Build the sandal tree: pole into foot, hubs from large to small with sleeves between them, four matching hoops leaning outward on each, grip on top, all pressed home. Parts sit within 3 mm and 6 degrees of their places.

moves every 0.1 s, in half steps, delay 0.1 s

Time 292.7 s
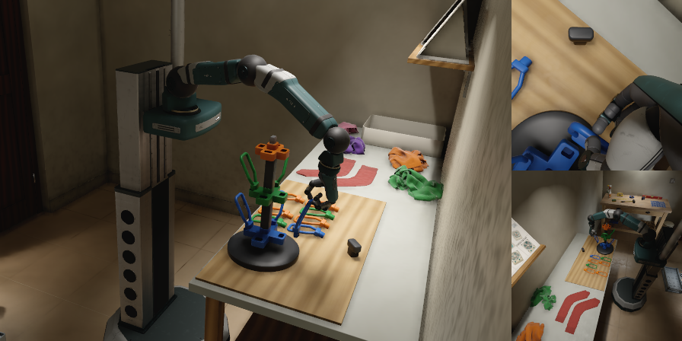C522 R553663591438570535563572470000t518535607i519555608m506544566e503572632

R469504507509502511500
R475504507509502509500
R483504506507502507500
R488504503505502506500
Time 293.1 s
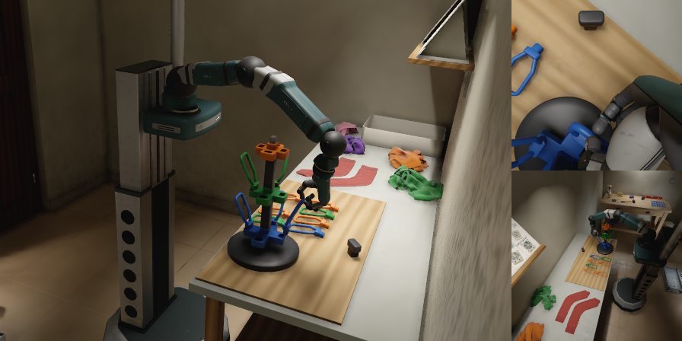C522 R548663593434563540557578474000t518535607i519555608m506544566e503573630

hold
hold
hold
R498502504
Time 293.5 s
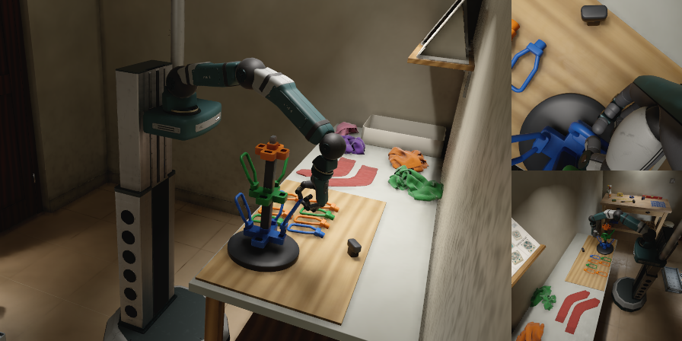C522 R547663593433562541556578474000t518535607i519555608m506544566e503574630

R496504504500502500500
R498506502
R498508500
R500508500
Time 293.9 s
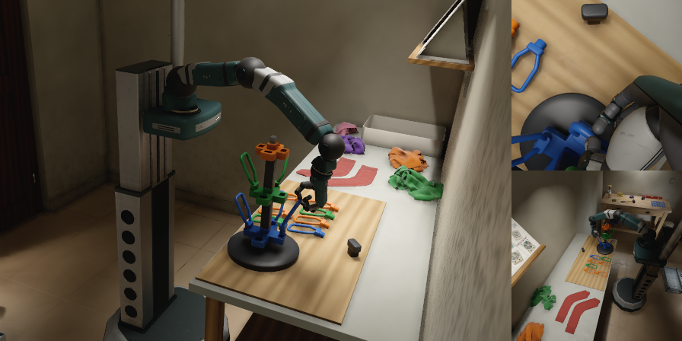C522 R546665594433562542556579473000t518535607i519555608m506544566e502573630

R500508500
R500508500
R500508500
R500506500
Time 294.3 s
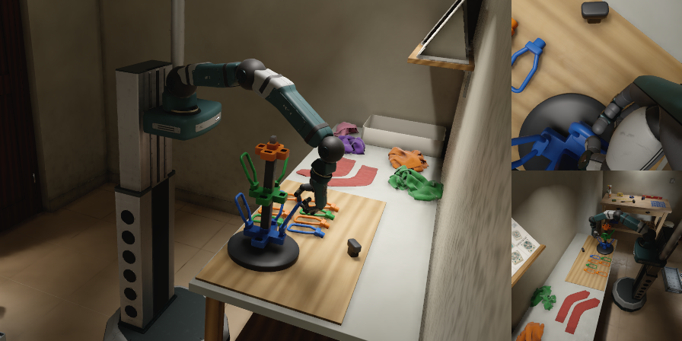C522 R546667594433562542556578473000t518535607i519555608m506544566e503575630

hold
hold
hold
R497502488500502500500i500497499
R494506479500504500500t500503498
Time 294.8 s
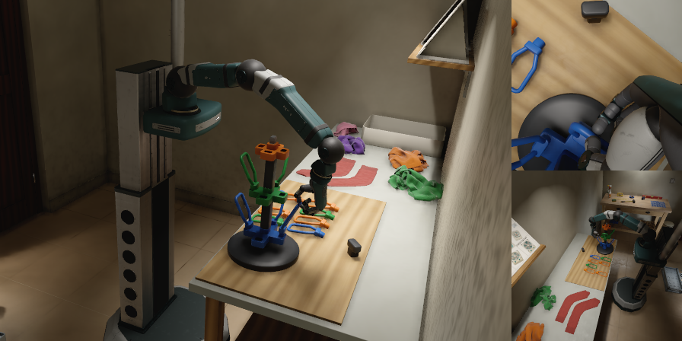C522 R546667593434562542556578473000t518535607i519555608m506544566e503575629

R494514479500504500500
R495518487
R497512494
Rm500500501
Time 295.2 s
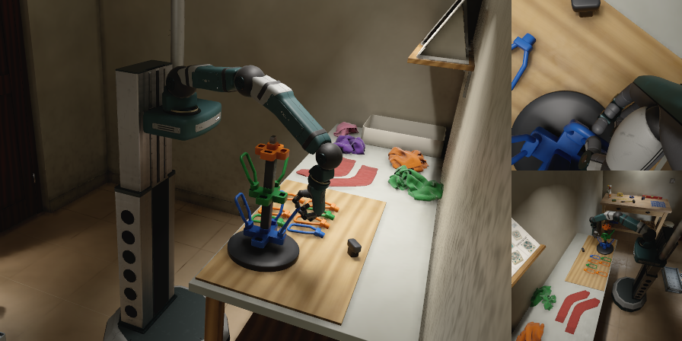C522 R545670590434562543555579472000t517535606i519555608m506544566e502579627

hold
R500500500
Rt501502499i501498499
Rt500501500i500499500
Rt500499500i500501500
Rt500496501i499503500
Rt500494501i499506500
